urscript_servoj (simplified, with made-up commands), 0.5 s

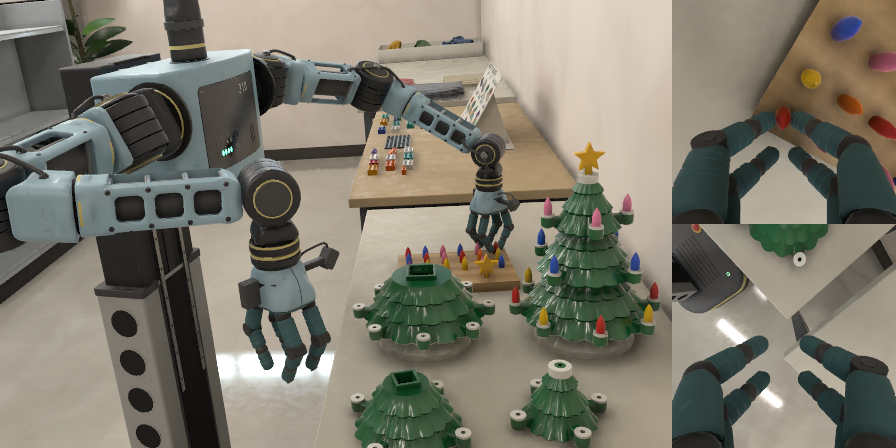R joints 113 95 -121 128 -96 85 -116, 346 -366 965, 0 0 -100, 87 -50 0, 26, tips 19 -21 131, 19 21 131, -19 21 131, -19 -21 131. L joints 74 58 -106 65 -85 60 -127, 495 457 802, 0 0 -100, -68 -74 0, 11, tips 19 13 131, 19 -15 131, -19 -12 131, -19 12 131. Torso joints 739. Base. Camera 679 -1049 1406, -33 88 -33, 94 32 -9
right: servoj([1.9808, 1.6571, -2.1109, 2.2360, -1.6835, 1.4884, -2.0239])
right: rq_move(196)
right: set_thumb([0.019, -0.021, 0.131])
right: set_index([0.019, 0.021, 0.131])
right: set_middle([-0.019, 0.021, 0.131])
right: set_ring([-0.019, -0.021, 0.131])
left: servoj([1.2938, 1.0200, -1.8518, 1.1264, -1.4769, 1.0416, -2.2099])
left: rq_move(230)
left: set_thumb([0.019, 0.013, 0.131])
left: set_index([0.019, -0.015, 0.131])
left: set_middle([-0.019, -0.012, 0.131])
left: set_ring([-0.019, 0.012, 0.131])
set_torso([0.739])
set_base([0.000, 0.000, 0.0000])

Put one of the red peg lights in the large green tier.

right: set_middle([-0.019, 0.020, 0.131])
right: set_ring([-0.019, -0.020, 0.131])
left: servoj([1.3467, 1.0632, -1.8436, 1.1909, -1.4967, 1.0967, -2.1798])
left: rq_move(255)
left: set_thumb([0.019, 0.002, 0.127])
left: set_index([0.019, 0.002, 0.125])
left: set_middle([-0.019, 0.003, 0.125])
left: set_ring([-0.019, -0.002, 0.124])
set_base([0.000, 0.000, 0.0003])
